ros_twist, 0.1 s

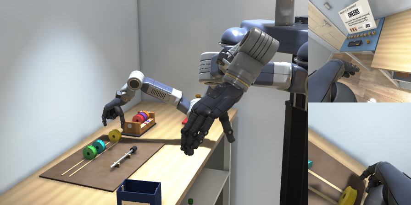R 488 -544 88, 0 0 -100, 67 -74 0, 50, tips 15 3 124, 15 91 126, 6 44 74, -10 40 66, -22 39 59. L 532 360 339, 0 0 -100, -100 0 0, 96, tips 15 12 123, 21 -106 124, 4 -106 125, -13 -107 122, -28 -104 102. Base. Camera 963 1092 682, -37 -89 -28, -92 39 -3

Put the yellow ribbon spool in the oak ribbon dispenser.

right_twist: {linear: {x: -0.008, y: 0.000, z: -0.092}, angular: {x: -0.07, y: 0.06, z: -0.01}}
right_gripper: {position: 0.047}
right_thumb: {thumb_x: 0.009, thumb_y: 0.046, thumb_z: -0.001}
right_index: {index_x: 0.000, index_y: -0.032, index_z: 0.000}
right_middle: {middle_x: 0.000, middle_y: 0.000, middle_z: 0.000}
right_ring: {ring_x: 0.000, ring_y: 0.000, ring_z: 0.000}
right_little: {little_x: 0.000, little_y: 0.000, little_z: 0.000}
left_twist: {linear: {x: 0.000, y: 0.000, z: 0.000}, angular: {x: 0.00, y: 0.00, z: 0.00}}
left_gripper: {position: 0.096}
left_thumb: {thumb_x: 0.000, thumb_y: 0.000, thumb_z: 0.000}
left_index: {index_x: 0.000, index_y: 0.000, index_z: 0.000}
left_middle: {middle_x: 0.000, middle_y: 0.000, middle_z: 0.000}
left_ring: {ring_x: 0.000, ring_y: 0.000, ring_z: 0.000}
left_little: {little_x: 0.000, little_y: 0.000, little_z: 0.000}
cmd_vel: {linear: {x: 0.000, y: 0.000}, angular: {z: 0.00}}
